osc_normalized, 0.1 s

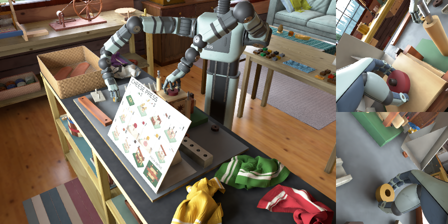R 477 -459 847, 0 0 -100, 62 79 0, 31, tips 13 16 104, 20 61 105, 5 59 105, -8 34 53. L 464 -118 966, 3 0 -100, -76 65 -2, 51, tips 13 -6 105, 20 -71 106, 5 -69 105, -8 -36 47. Base. Camera 1566 372 1633, -76 -35 -55, -42 91 0

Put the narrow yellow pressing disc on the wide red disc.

[0.000, 0.002, 0.041, 0.000, 0.000, 0.000, 0.60, 0.000, 0.000, 0.000, 0.000, 0.000, 0.000, 0.000, 0.000, 0.000, 0.000, 0.000, -0.007, 0.000, -0.002, 0.042, 0.000, 0.000, 0.000, -0.43, 0.000, 0.029, 0.000, -0.001, -0.028, -0.002, 0.000, -0.033, 0.000, 0.000, 0.000, 0.000, 0.000, 0.000, 0.000]
